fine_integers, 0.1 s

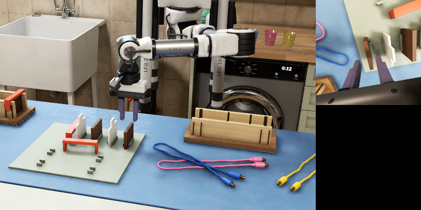R 664 -145 108, 0 0 -100, -13 -99 0, 32. Base. Camera 1984 64 721, -92 -8 -39, -10 99 2
66399,-14489,10829,31340,-2072,62,3168,0,0,0

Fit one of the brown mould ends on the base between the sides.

66400,-14489,8778,31338,-2054,68,3168,-11,23,1
